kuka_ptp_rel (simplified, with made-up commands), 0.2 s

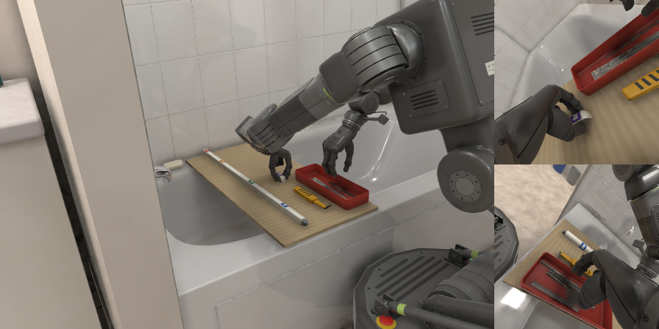R joints 82 36 -94 113 60 -43 -6, 423 -7 100, 0 0 -100, 10 99 0, 34, tips 15 22 124, 23 71 125, 7 71 125, -10 41 66, -21 39 60. L joints 77 11 -62 39 91 -64 -82, 639 56 27, 0 0 -100, 5 100 0, 20, tips 15 -28 124, 24 -62 126, 7 -63 125, -10 -40 66, -21 -39 60. Torso joints 52. Base. Camera -392 860 660, 77 -50 -41, -57 -82 -8

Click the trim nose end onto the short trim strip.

L: PTP_REL {A1 0.02, A2 -0.04, A3 0.01, A4 -0.09, A5 0.01, A6 -0.01, A7 -0.05}
L: GRIP(4.4)
L: SET_thumb({thumb_x 0.5, thumb_y -1.3, thumb_z -0.8})
L: SET_index({index_x -0.3, index_y 0.6, index_z -0.7})
L: SET_middle({middle_x -0.5, middle_y 0.5, middle_z -0.7})
